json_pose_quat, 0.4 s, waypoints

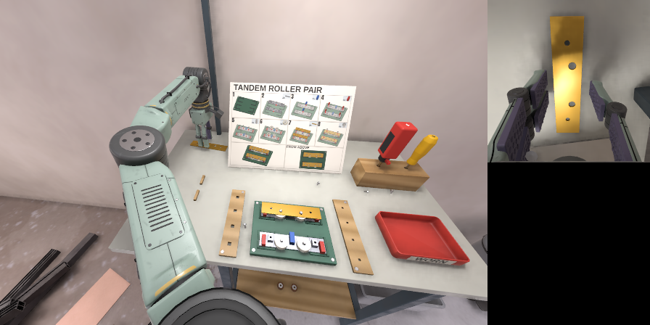R 893 -72 35, -1 0 -100, 83 -55 0, 49. Base. Head -18 43. Camera 235 -26 487, 70 -23 -68, -31 -95 0
{"arm": {"position": [0.893, -0.072, 0.035], "rotation": [0.001, -0.881, -0.474, 0.003], "gripper": 0.049}, "base": [0.000, 0.000, 0.000], "head": [-0.313, 0.742]}

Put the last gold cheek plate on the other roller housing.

{"arm": {"position": [0.893, -0.069, 0.018], "rotation": [0.000, -0.879, -0.478, -0.005]}}
